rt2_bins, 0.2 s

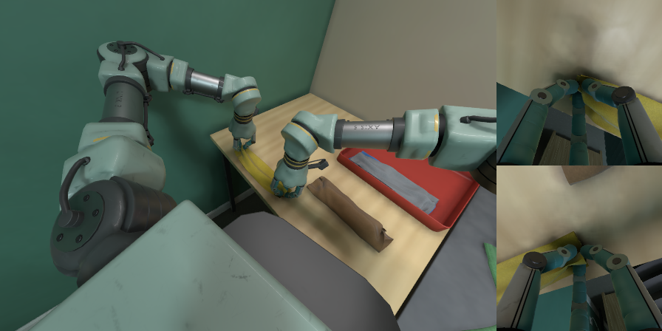R 369 136 18, 0 0 -100, -94 -35 0, 7, tips 0 -12 148, 8 5 149, -11 7 148. L 435 379 20, 7 16 -98, 63 -77 -8, 5, tips 0 13 148, 8 -5 148, -8 -5 148. Base. Camera 84 51 481, 49 41 -77, 64 -77 0

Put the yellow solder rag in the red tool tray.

0 128 128 128 128 128 128 255 128 128 128 129 128 128 130 127 128 128 128 128 128 128 128 255 128 131 128 126 130 128 130 129 128 128 128 128
